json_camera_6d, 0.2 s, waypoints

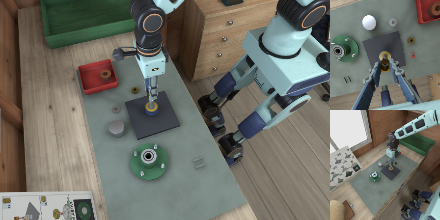R -47 -64 717, -3 53 85, -36 -80 48, 27. Base. Camera 748, 3 -52 -85
{"arm": {"position": [-0.047, -0.064, 0.717], "rotation": [-0.934, 0.289, -0.210, -0.356, -0.800, 0.483], "gripper": 0.027}, "base": [0.000, 0.000, 0.000]}

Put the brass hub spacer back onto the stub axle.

{"arm": {"position": [-0.047, -0.055, 0.731], "rotation": [-0.934, 0.287, -0.213, -0.356, -0.800, 0.482], "gripper": 0.018}, "base": [0.000, 0.000, 0.000]}
